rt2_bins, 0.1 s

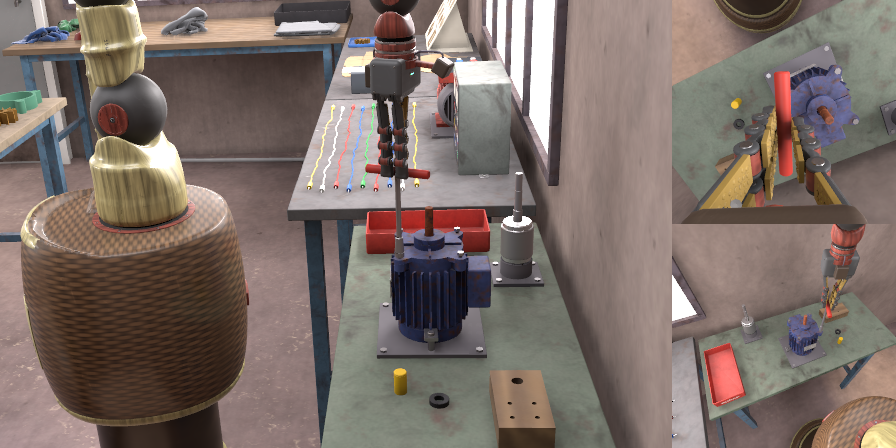R 460 -182 342, -1 0 -100, 60 80 0, 13. Base. Camera 153 -1464 796, 14 91 -39, 98 -18 -5

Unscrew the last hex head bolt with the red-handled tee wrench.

0 127 128 129 128 127 90 254 128 128 128
